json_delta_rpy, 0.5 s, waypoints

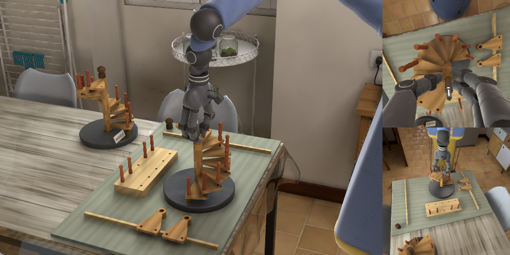R 694 -28 975, 4 0 -100, 3 100 0, 15, tips 0 -19 176, 15 19 177, -15 18 177. Base. Camera -166 1087 1735, 55 -69 -46, -79 -61 -3

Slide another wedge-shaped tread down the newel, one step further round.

{"arm": {"position": {"x": 0.5, "y": 0.1, "z": -1.9}, "rotation": {"roll": 0.0, "pitch": -0.2, "yaw": 0.0}, "grip": 0.00, "thumb": {"thumb_x": 0.0, "thumb_y": 10.5, "thumb_z": -4.3}, "index": {"index_x": 0.0, "index_y": -8.5, "index_z": -2.8}, "middle": {"middle_x": 0.0, "middle_y": -8.2, "middle_z": -2.8}}, "base": {"forward": 0.0, "left": 0.1, "turn_left": 0.0}}
